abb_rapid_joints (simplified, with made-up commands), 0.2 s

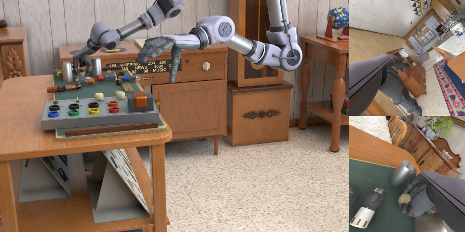R joints -16 49 79 15 -44 66, 358 -673 36, 1 0 -100, 60 -80 1, 22, tips 15 28 124, 22 66 125, 5 65 125, -11 40 63, -27 38 56. L joints -17 3 135 0 -45 0, 455 282 250, 59 4 -80, -80 5 -59, 96, tips 15 12 123, 26 -105 124, 5 -106 125, -16 -106 122, -40 -102 103. Torso joints 609. Base. Camera 1085 1566 573, -45 -84 -31, -88 48 -2
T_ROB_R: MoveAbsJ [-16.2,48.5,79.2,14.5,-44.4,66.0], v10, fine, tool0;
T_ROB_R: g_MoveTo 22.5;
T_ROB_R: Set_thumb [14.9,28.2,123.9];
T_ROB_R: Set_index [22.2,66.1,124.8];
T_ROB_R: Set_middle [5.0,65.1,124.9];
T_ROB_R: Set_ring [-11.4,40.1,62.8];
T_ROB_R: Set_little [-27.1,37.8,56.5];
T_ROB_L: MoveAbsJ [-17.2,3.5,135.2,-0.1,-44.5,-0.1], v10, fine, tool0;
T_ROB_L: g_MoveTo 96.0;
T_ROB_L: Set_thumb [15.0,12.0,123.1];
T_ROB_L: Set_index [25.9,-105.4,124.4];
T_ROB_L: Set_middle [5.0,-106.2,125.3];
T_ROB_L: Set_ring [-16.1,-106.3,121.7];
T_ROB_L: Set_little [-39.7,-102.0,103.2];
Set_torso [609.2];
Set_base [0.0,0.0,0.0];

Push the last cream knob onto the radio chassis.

T_ROB_R: MoveAbsJ [-20.5,53.9,84.9,17.1,-46.7,70.6], v150, fine, tool0;
T_ROB_R: g_MoveTo 7.5;
T_ROB_R: Set_thumb [17.9,55.9,113.1];
T_ROB_R: Set_index [21.2,52.3,120.1];
T_ROB_R: Set_middle [5.0,51.0,118.9];
T_ROB_R: Set_ring [-11.4,40.1,60.5];
T_ROB_R: Set_little [-27.1,37.8,54.5];
T_ROB_L: MoveAbsJ [-17.2,3.4,135.1,-0.1,-44.5,-0.2], v10, fine, tool0;
Set_base [0.0,0.1,0.0];
